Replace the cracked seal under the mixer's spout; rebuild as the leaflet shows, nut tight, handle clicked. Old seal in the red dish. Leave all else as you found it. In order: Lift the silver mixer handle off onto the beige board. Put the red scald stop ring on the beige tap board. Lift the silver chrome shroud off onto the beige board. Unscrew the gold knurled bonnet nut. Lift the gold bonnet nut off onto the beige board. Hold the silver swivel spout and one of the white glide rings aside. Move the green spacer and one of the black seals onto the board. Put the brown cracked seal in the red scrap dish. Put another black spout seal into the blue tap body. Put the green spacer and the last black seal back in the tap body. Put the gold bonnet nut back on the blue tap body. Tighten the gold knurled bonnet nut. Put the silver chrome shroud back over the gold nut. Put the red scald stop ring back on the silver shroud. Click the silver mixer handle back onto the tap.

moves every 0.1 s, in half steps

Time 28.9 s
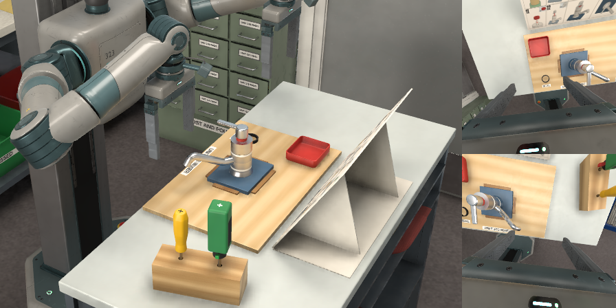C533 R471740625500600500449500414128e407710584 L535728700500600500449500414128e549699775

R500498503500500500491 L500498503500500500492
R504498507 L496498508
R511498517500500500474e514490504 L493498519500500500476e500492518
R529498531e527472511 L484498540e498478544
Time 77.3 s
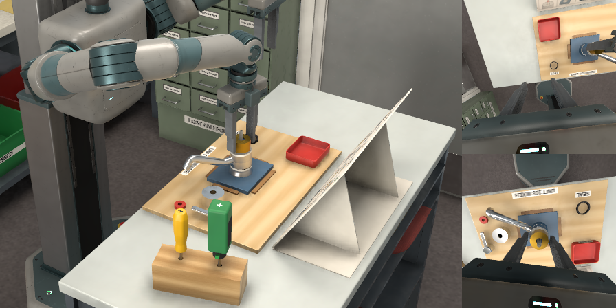C533 R511763660500600500578500563057e443681611 L527728720500600500450500413063e545685799

R497498500500650500500e495452531
R497498500500626500500
R497496500499582498500
hold
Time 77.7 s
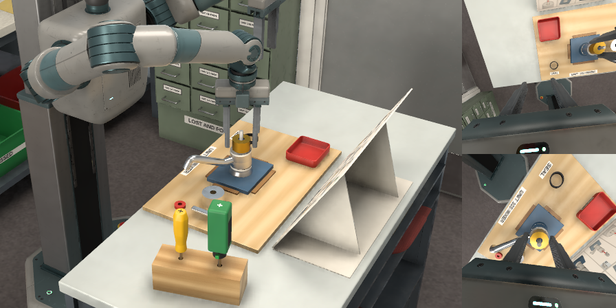C533 R511763660500600500600500496057e442673615 L527728720500600500450500413063e545685799

R497498500500514500500
R497498500500504500460
R497498500500500500460
R496498501500500500460
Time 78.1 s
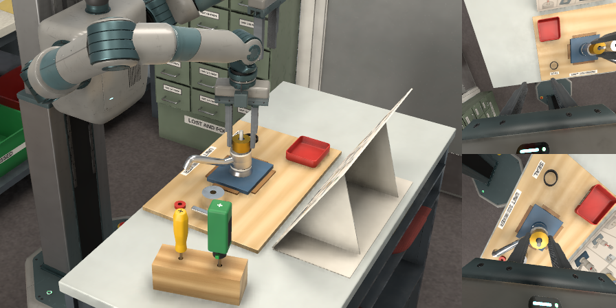C533 R511763660500600500599500490046e442673616 L527728720500600500450500413063e545685799

R496498501500500500490
R496498501500500500490
R496494501500500500490
R496494501500474500500
R496494501500430500500
R496494501500388500500
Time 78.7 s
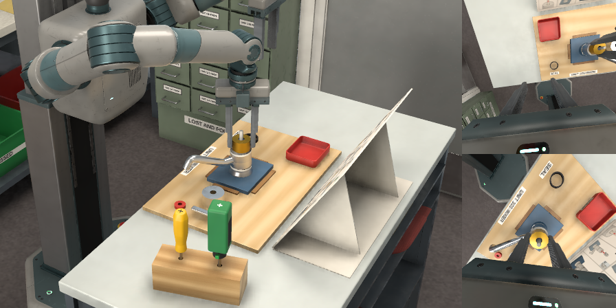C533 R511763660500600500600500509046e442674615 L527728720500600500450500413063e545685799

R496494501500362500500
R496494501500352500500
R496494501500348500500e512548477
R496494501498348501500
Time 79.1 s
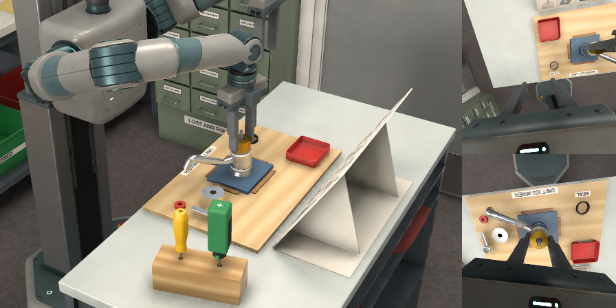C533 R511763660500600500563500578046e443682610 L527728720500600500450500413063e545685799

R496494501498346501500
R496494501498346501500
R494494500498346501500e511542485
R494494500498348501500
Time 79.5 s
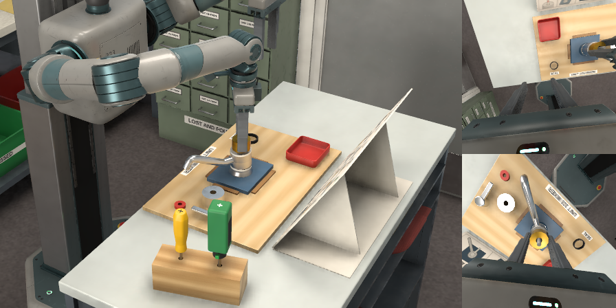C533 R511763660500600500484500599046e444689607 L527728720500600500450500413063e545685800

R494494500498348501500
R494494500498348501500
R496494498500346500500e511536491
R496494498500346500500
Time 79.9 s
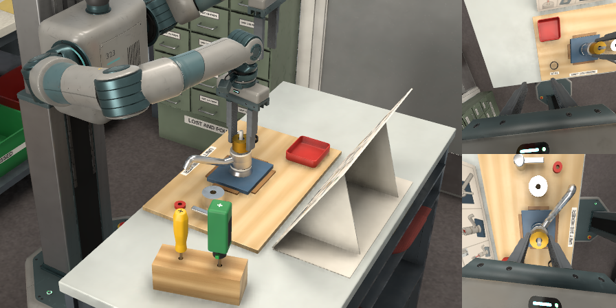C533 R511763660500600500416500555046e446695605 L527728720500600500450500413063e545685800

R496494498499346498500
R496494498499348498500
R496494498499348498500
R496494498499348498500e510530497
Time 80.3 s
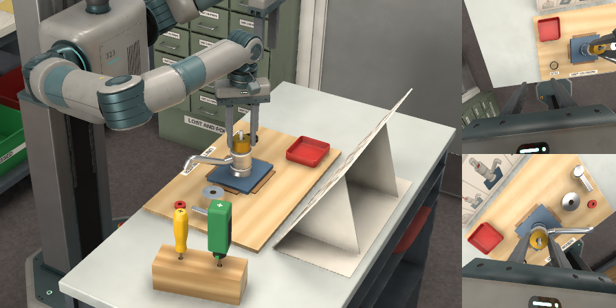C533 R511763660500600500401500485046e447700604 L527728721500600500450500413063e545685799

R496494498499346498500
R496494498499346498500
R497494497499346498500
R499494498499348498500e510528499
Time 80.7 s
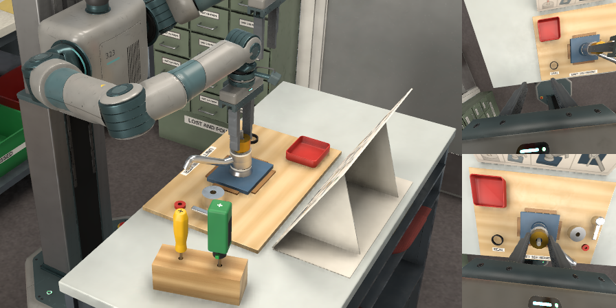C533 R511762660500600500445500416046e448705603 L527728720500600500450500413063e545685799

R499496498498348501500
R498498501498374501500
R498498501498418501500
hold
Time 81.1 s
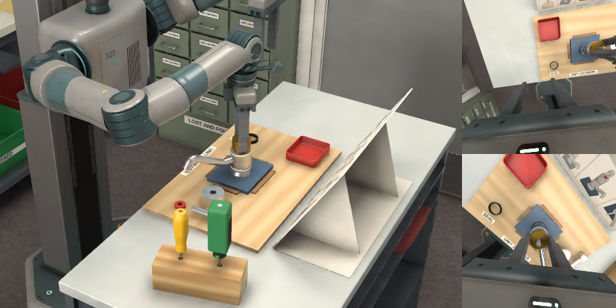C533 R511762660500600500516501401046e449709603 L527728720500600500450500413063e545686799

hold
R497498500499496498500
hold
hold
R497486500
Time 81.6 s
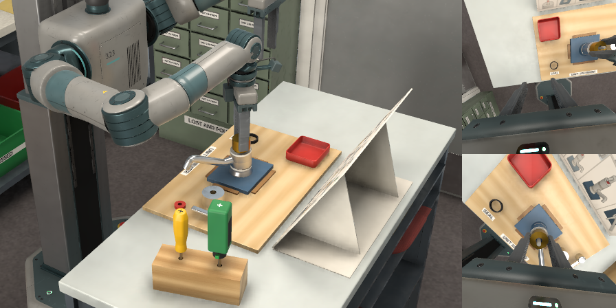C533 R511762660500600500520500402046e449709603 L527728720500600500450500413063e545686799

R498472501
R498450501500502500500
R498434501500504500500
R498418494500506500500e496454511
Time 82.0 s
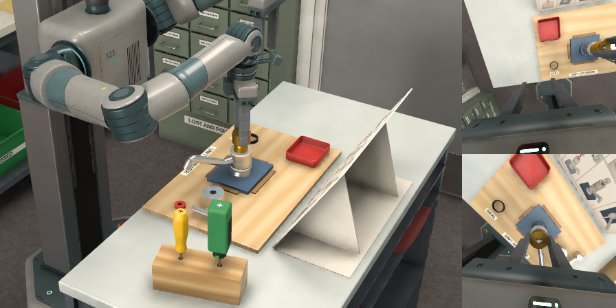C533 R511757660500600500519500402046e449706604 L527728720500600500450500413063e545686799

R497414481500508500500e484438509
R497434453500508500500e466440497
R495460420500510500500e453462482
R496494393500510500500
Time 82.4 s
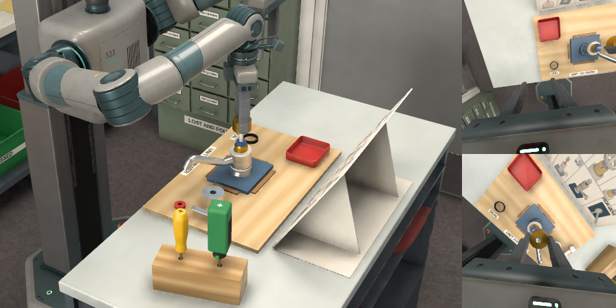C533 R511746654500600500515500401046e445697604 L527728721500600500450500413063e545685799

R496524380500512500500
R496554383499512498500
R496576390499510498500
R495592402499510498500
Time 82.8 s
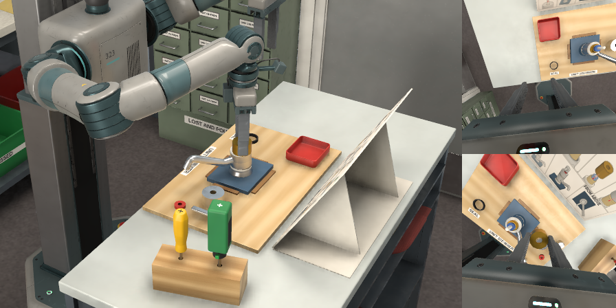C533 R511751638500600500509500400046e437703597 L527728720500600500450500413063e545686799

R496602412497510500500
R496608433e475560474
R498608454e483556480
R496590474500504500500
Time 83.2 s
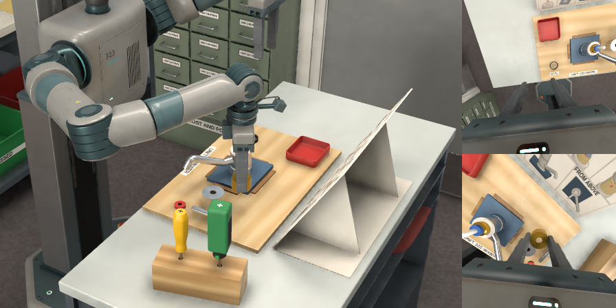C533 R511769623500600500504500400046e432712592 L527728720500600500450500413063e545686799

R498566488
R497536497
hold
hold
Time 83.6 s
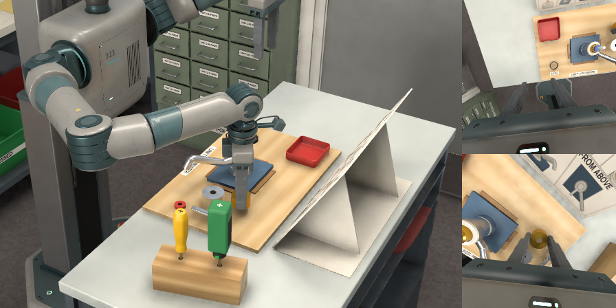C533 R510778622500600500503500400046e431717591 L527728720500600500450500413063e545685799

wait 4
R500496503
hold
hold
hold
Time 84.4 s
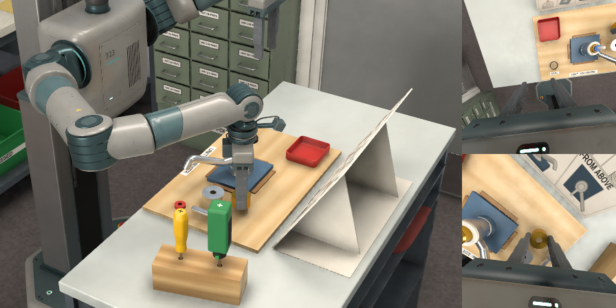C533 R511778622500600500503500400046e431717591 L527728720500600500450500413063e545685799

R497508503
R497516503
R497526503
R498526501500500500514
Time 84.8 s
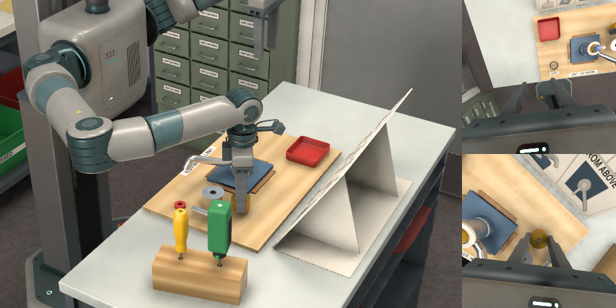C533 R510781622500600500503500400049e431718591 L527728720500600500450500413063e545685799

R498518501
R498510501
hold
R498498501
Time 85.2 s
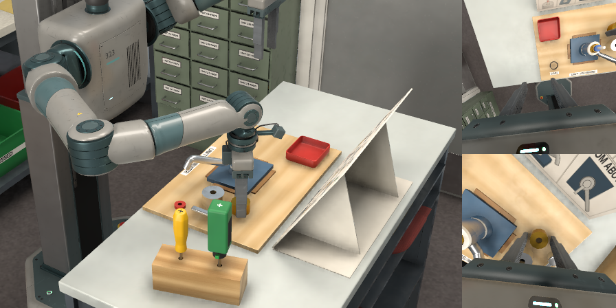C533 R511783622500600500503500400060e431720590 L527728720500600500450500413063e545685799

R498486501
R498470501
R498440501
R497414503499498498500
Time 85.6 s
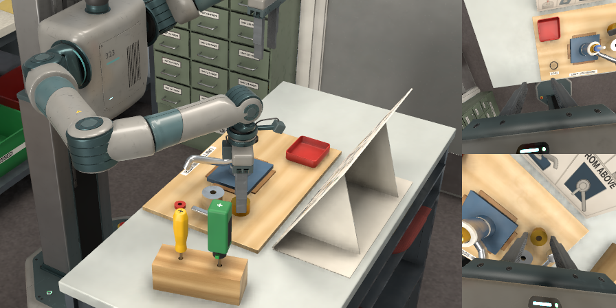C533 R511778622500600500503500400060e431718591 L527728720500600500450500413063e545685799

R498388510e506442513
R498378520500498500500e514434520
R499378543500498500500
R500390568
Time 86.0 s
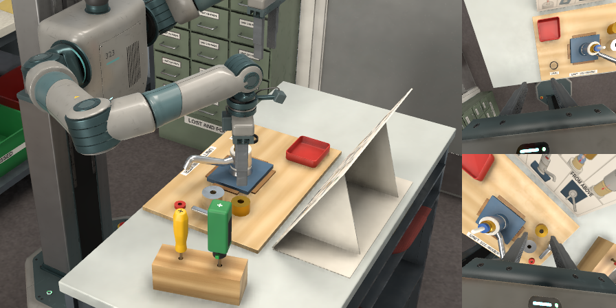C533 R511759626501600500504500400060e432708593 L527728720500600500450501413063e545685799

R499406592500498500500
R499422611500496500506
R498442622
R499460626500496500513e556462547
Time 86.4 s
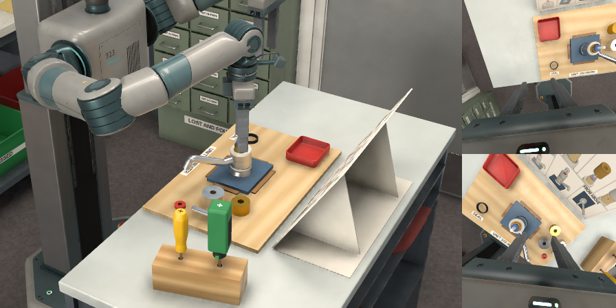C533 R511748643501600499506499400073e439700599 L527728720500600500450500413063e545685799

R500478621e554472546
R498492606e549478542
R499508577
R498518547
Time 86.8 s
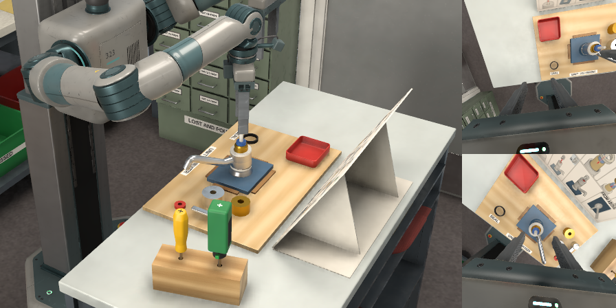C533 R511747658501600499506499400073e446696605 L527728721500600500450500413063e545685799

R498518523
hold
hold
hold
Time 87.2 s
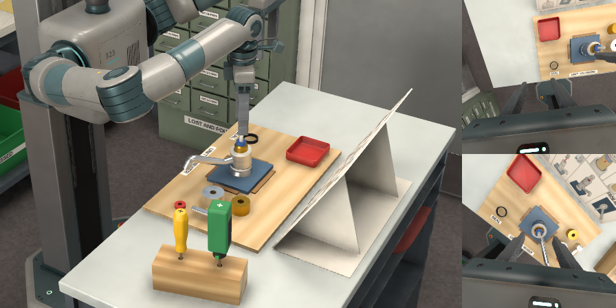C533 R511749660501600499506499400073e448696606 L527728720500600500450500413063e545685799

hold
R496510501502500499500
R494526500502502496500
R494552500504504492500
R496574498507506489500
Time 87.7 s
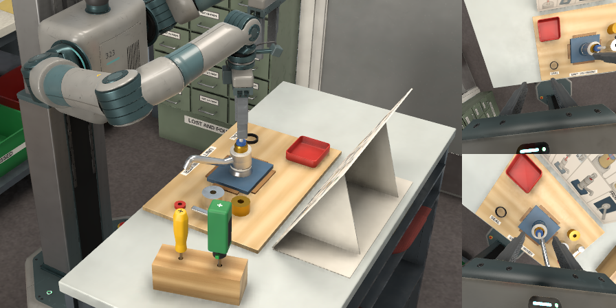C533 R511752660502600500506500400073e447699604 L527728721500600500450500413063e545685799

R496584498507506489500
R497586500e486550475
R498582501e497548484
R503576503500500497500e502542490
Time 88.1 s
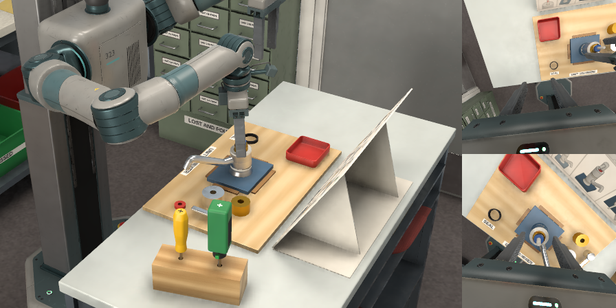C533 R511766660507600503503503400073e444707600 L527728720500600500450500413063e545685799

R503564503
R503550503
R500532503
hold
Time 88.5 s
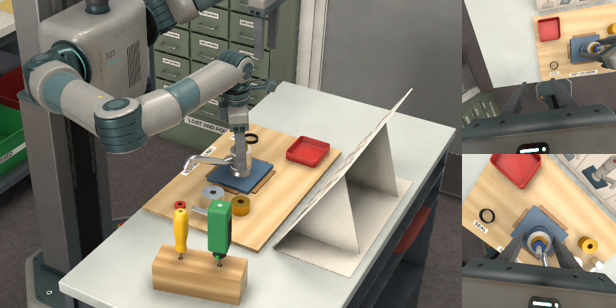C533 R511775660507600503503503400073e445712599 L527728720500600500450500413063e545686799

hold
R497500500500500500460
R497498500500500500460
R497498500500500500460
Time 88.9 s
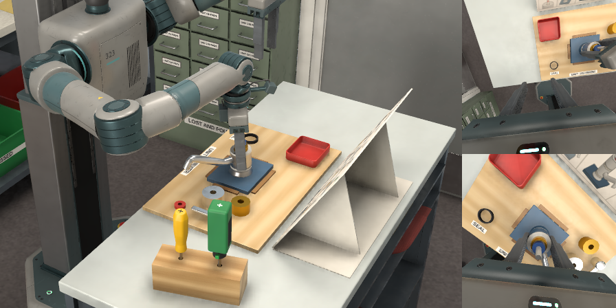C533 R511776660507600503503503400053e445713599 L527728720500600500450500413063e545686799

R498498501500500500490
R498498501500500500490
R496496501498500507490
R496494501495500512500
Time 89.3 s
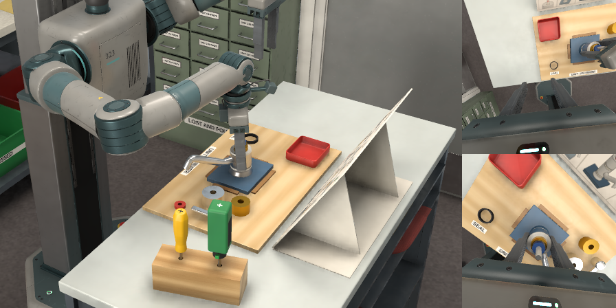C533 R511776660507600503503503400053e445713599 L527728720500600500450500413063e545686799

R496494501493500514500
hold
hold
hold
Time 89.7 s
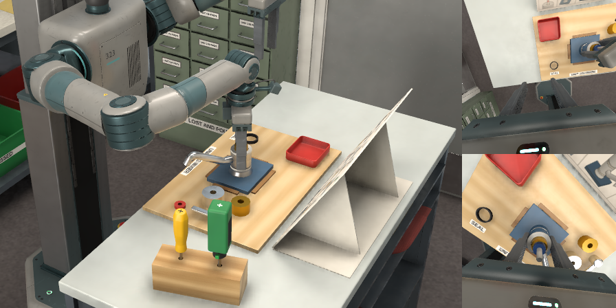C533 R511776660501600500503500400053e448711602 L527728720500600500450500413063e545686799

hold
hold
R497494500500516500500
R497490500500528500500
R497484500500530500500
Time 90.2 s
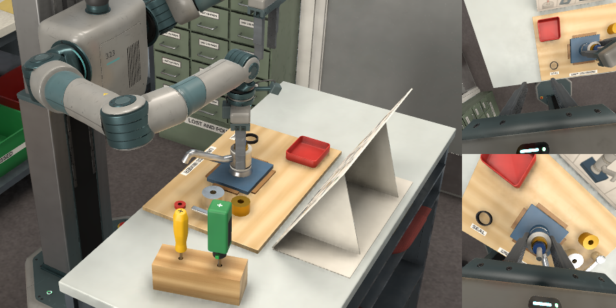C533 R511775660502600500494500400053e448711602 L527728720500600500450500413063e545686799

R497480500500522500500
R498474501
R498470501
R498468501
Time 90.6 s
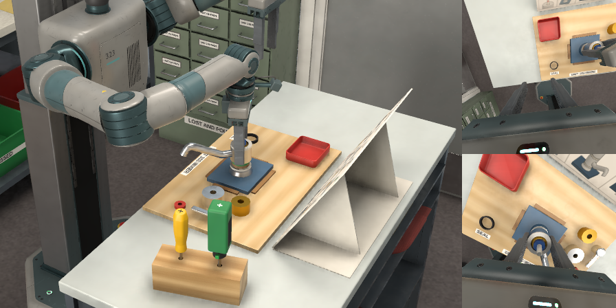C533 R511772660502600500487500401053e448709602 L527728720500600500450500413063e545686799

R497468500498500501500
R497468500
R497464500
R498452501
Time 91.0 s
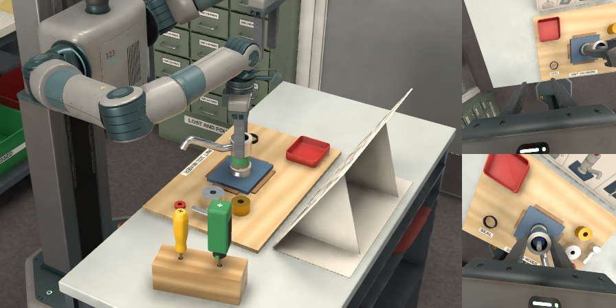C533 R511767660502600500487500401053e448706602 L527728720500600500450500413063e545686799

R498440501e496464508
R496438501
R496444501
R497462503
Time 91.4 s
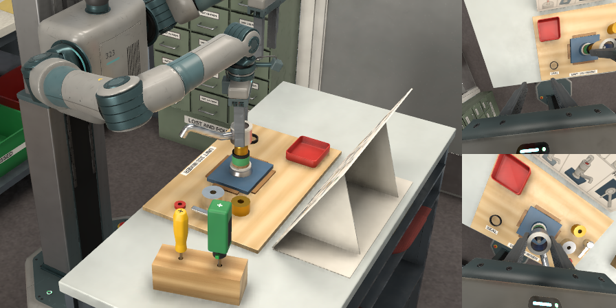C533 R511758660502600500487500401053e447701604 L527728720500600500450500413063e545685799

R498478501
hold
hold
hold
R497484500
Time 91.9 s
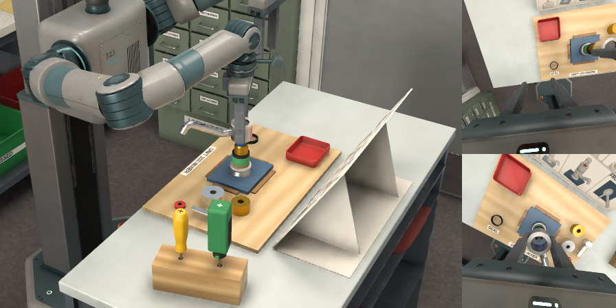C533 R511756660502600500487500401053e447700604 L527728720500600500450500413063e545685799

R497470500 L497498500
R492450494 L494500490e499496493
R486440483 L489504475e494486481
R468448456 L482510447e489474457
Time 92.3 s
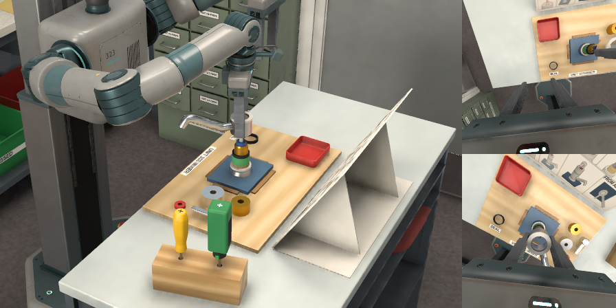C533 R511751659502600500487500401053e446697604 L527729719500600500450500413063e544685798

R449466430 L475516421e490476430
R431484406 L470522397e492484404
R422492393 L467528381e494494387
R420496387 L465530375e490502377
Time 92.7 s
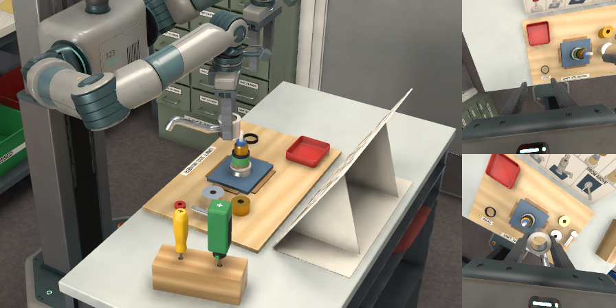C533 R502747647502600500487500401053e434697597 L523732705500600501450501413063e543681785

R418496388 L464530374e486506375
R417498390 L463530376e482510376
R418496391 L463532376e476512376
R422496396 L463534376e472516380
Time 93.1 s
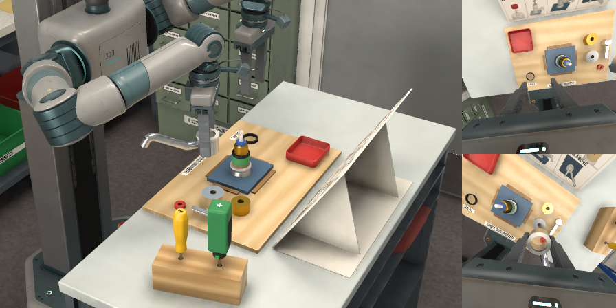C533 R489747628502600500488500401053e416701588 L518737685500600501450501413063e540681765

R429496403 L465536378497500500500e467520381
R443496423 L468536385
R459496446 L473536403
R478496471 L482534432
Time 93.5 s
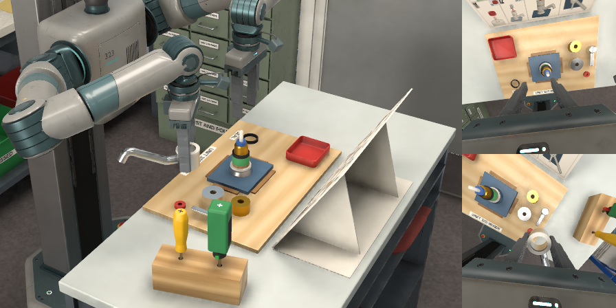C533 R479747614502600500488501401053e403705584 L512743665500600501450501413063e534684747

L488532461
R496496498 L494522484
R497496503
hold
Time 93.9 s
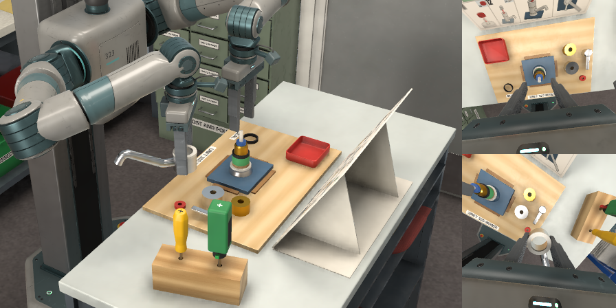C533 R478747612502600500487500401053e401705584 L511747660500600500450500413063e533687742

L498500501
hold
hold
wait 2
R500496506 L500498506
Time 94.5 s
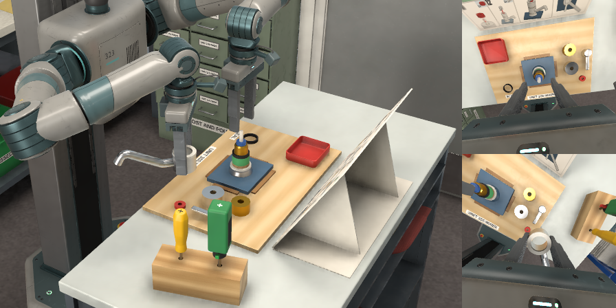C533 R478747612502600500487500401053e401705584 L511748660500600500450500413063e533687742

L501498507
hold
hold
hold
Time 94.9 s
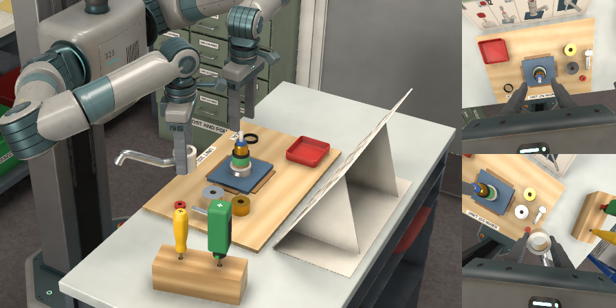C533 R478747613502600500487500401053e401705584 L511748660500600500450500413063e533687743

hold
L498510501
L498524501
L500550503
R500496503 L500570503
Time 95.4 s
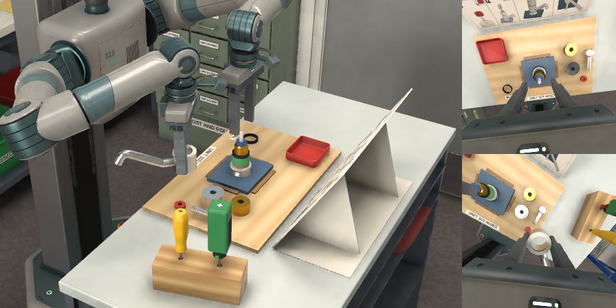C533 R478747613502600500487500401053e401705584 L511751660500600500450500413063e534689742

L500582503e516542494
L498584504e515544493
L498582504e513542494
L498578504
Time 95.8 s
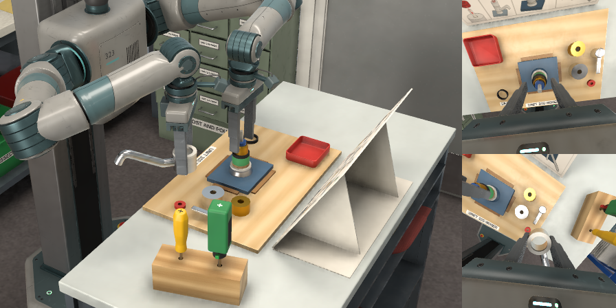C533 R478747613502600500487500401053e401705584 L511764660500600500450500413063e536695742

L500566503
L500550503
L500530503
hold
